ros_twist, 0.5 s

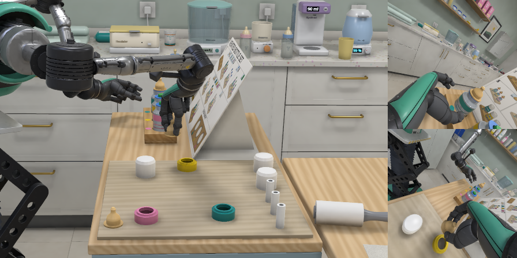R 359 -411 117, 0 -1 -100, 17 99 -1, 23, tips 16 26 124, 24 64 125, 6 64 125, -10 42 56, -22 42 51. L 503 -5 89, 80 -48 -36, -51 -86 -1, 66, tips 15 -6 124, 24 -87 126, 6 -87 125, -10 -40 66, -22 -39 60. Base. Camera -542 -1703 642, 57 76 -32, 80 -59 2

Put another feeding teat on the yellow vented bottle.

right_twist: {linear: {x: 0.109, y: 0.198, z: 0.038}, angular: {x: 0.00, y: 0.00, z: 0.00}}
right_gripper: {position: 0.008}
right_thumb: {thumb_x: 0.000, thumb_y: 0.000, thumb_z: 0.000}
right_index: {index_x: 0.000, index_y: 0.000, index_z: 0.000}
right_middle: {middle_x: 0.000, middle_y: 0.000, middle_z: 0.000}
right_ring: {ring_x: 0.000, ring_y: 0.000, ring_z: 0.000}
right_little: {little_x: 0.000, little_y: 0.000, little_z: 0.000}
left_twist: {linear: {x: 0.000, y: 0.000, z: 0.000}, angular: {x: 0.00, y: 0.00, z: 0.00}}
left_gripper: {position: 0.066}
left_thumb: {thumb_x: 0.000, thumb_y: 0.000, thumb_z: 0.000}
left_index: {index_x: 0.000, index_y: 0.000, index_z: 0.000}
left_middle: {middle_x: 0.000, middle_y: 0.000, middle_z: 0.000}
left_ring: {ring_x: 0.000, ring_y: 0.000, ring_z: 0.000}
left_little: {little_x: 0.000, little_y: 0.000, little_z: 0.000}
cmd_vel: {linear: {x: 0.000, y: 0.000}, angular: {z: 0.000}}
